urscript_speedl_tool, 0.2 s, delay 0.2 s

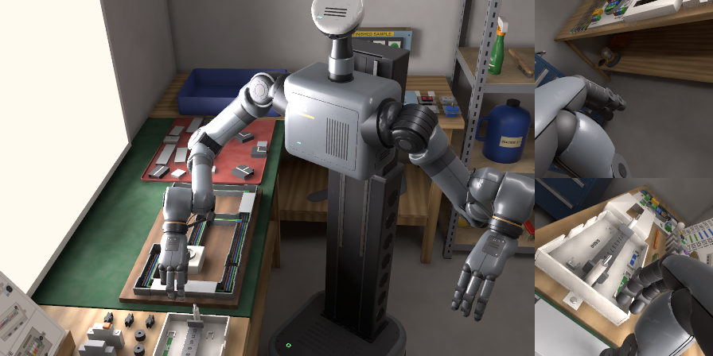R -257 970 1006, -2 99 -15, -8 -15 -99, 51, tips 17 14 124, 27 81 125, 6 81 125, -13 40 66. L 399 815 811, 0 100 0, 65 0 76, 96, tips 17 13 122, 29 -106 123, 6 -107 125, -18 -107 121. Base. Camera 1839, -2 54 84, 100 4 0

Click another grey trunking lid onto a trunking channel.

speedl(in_tool([-0.006, 0.002, -0.102, 0.01, 0.01, -0.04]), a=5) # right
rq_move(130) # right
set_thumb([0.000, 0.032, 0.000]) # right
set_index([0.001, -0.010, 0.000]) # right
set_middle([0.000, -0.020, 0.000]) # right
set_ring([0.000, 0.000, 0.000]) # right
speedl(in_tool([0.000, 0.000, 0.000, 0.00, 0.00, 0.00]), a=5) # left
rq_move(0) # left
set_thumb([0.000, 0.000, 0.000]) # left
set_index([0.000, 0.000, 0.000]) # left
set_middle([0.000, 0.000, 0.000]) # left
set_ring([0.000, 0.000, 0.000]) # left
set_base([0.000, 0.000, 0.00])
